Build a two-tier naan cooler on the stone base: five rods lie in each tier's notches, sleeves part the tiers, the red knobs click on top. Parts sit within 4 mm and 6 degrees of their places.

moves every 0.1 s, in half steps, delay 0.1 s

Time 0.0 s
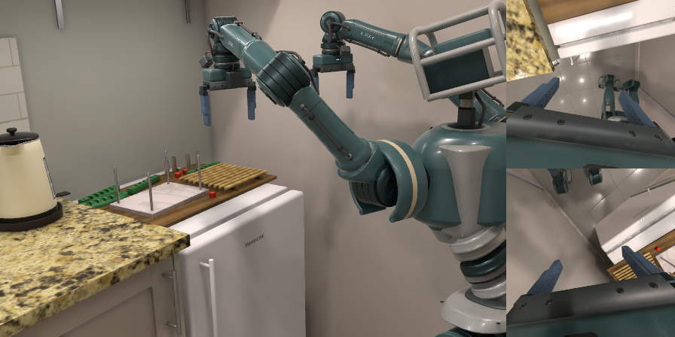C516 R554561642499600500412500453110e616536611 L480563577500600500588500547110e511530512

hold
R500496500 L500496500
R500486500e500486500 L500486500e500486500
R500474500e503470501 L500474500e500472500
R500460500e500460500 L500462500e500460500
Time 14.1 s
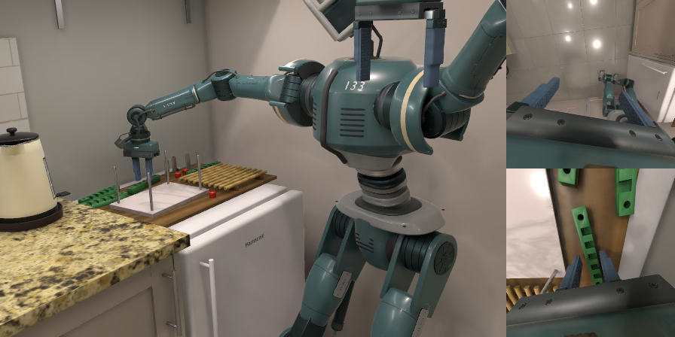C516 R403629676500600500408500538033e474551675 L545526436500600500444500583110e607493473

R500516500e497510499 Le496502501
R500506500
hold
R500500500500502500483
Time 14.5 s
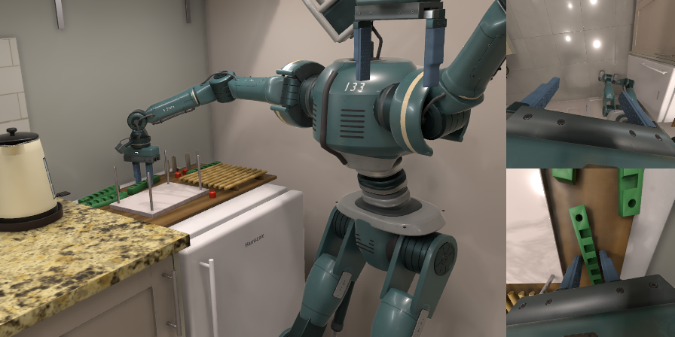C516 R403631676500600501408500538033e474552675 L545526436500600500444500583110e606493474

hold
R500500500500500500500
hold
hold
R500500500500500500493
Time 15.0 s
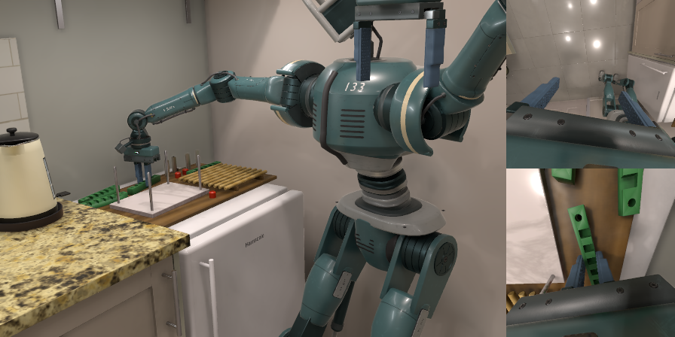C516 R403631676500600501408500539021e474552675 L545526436500600500444500583110e606493474

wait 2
R499480498500500500504
R499458498
R500426494500504500500
R503404489500512500500
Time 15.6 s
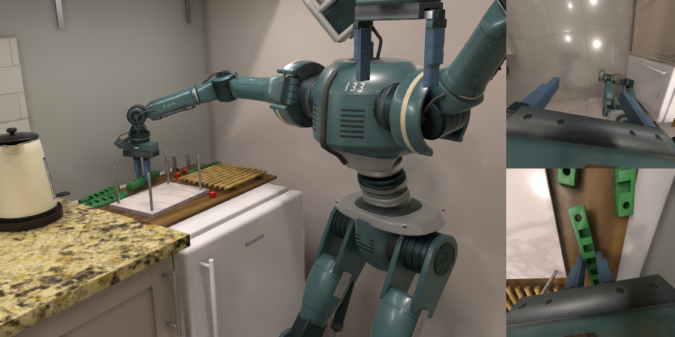C516 R403620675500600500409500541021e476552677 L545526436500600500444500583110e606493474

R502400474500522500500
R504412465500532500500
R502428460500536500500
R503442457499538498500
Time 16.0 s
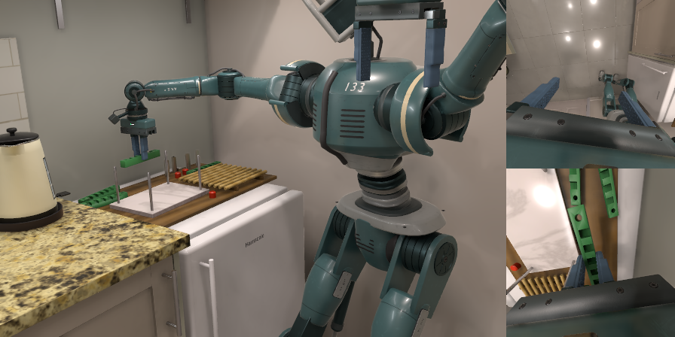C516 R404602667500600500421500561021e478551678 L545526436500600500444500583110e606493474

R502454455499540498500
R502462455500540500500
R502468455500538500500
R503472457500538500500
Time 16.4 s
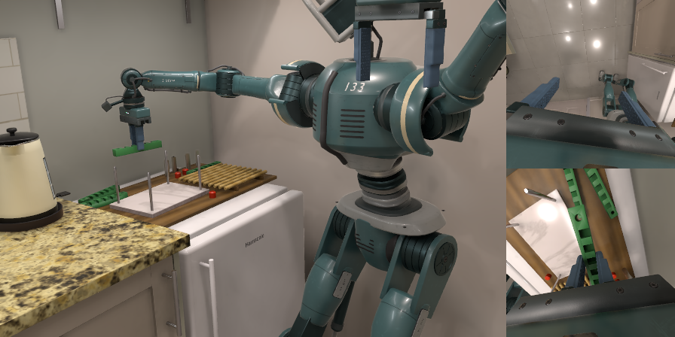C516 R404595659500600500438500579021e476549677 L545526436500600500444500583110e606493474

R503476457500540500500
R504480455500540500500
R504482455500540500500
R502484455500540500500
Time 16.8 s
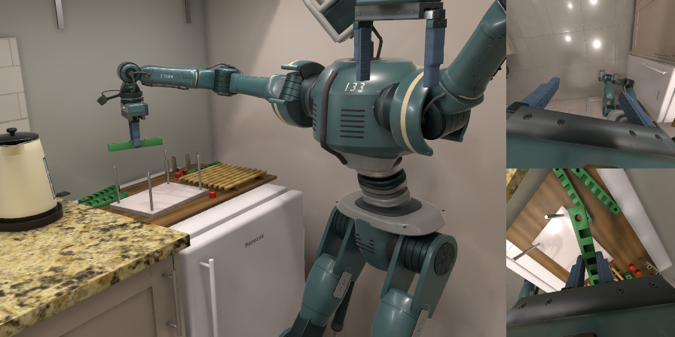C516 R405590650500600501464499593021e474547675 L545526436500600500444500583110e606493474

R503486457500540500500
R503490457500538500500
R503492457498538501500
R502494455498540501500
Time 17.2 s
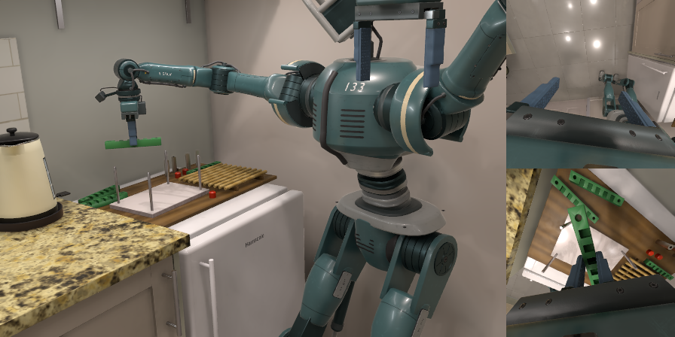C516 R405588640500600500492500600021e472546672 L545526436500600500444500583110e606493474

R502496455500540500500
R502498455500540500500e489484487
R505500456500540500500
R505504456500540500500
